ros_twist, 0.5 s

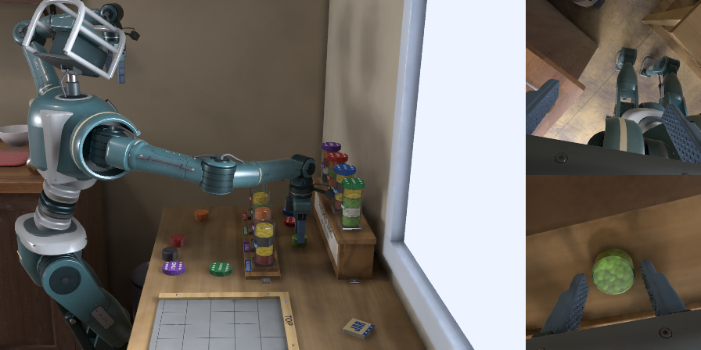R 544 -410 33, 1 1 -100, -47 -88 -2, 56. L 241 257 414, 0 0 -100, 0 -100 0, 110. Base. Camera -446 -1796 761, 50 81 -31, 85 -52 2

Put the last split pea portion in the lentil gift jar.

right_twist: {linear: {x: 0.000, y: 0.000, z: -0.007}, angular: {x: 0.00, y: 0.00, z: 0.00}}
right_gripper: {position: 0.040}
left_twist: {linear: {x: 0.000, y: 0.000, z: 0.000}, angular: {x: 0.00, y: 0.00, z: 0.00}}
left_gripper: {position: 0.110}
cmd_vel: {linear: {x: 0.000, y: 0.000}, angular: {z: 0.000}}
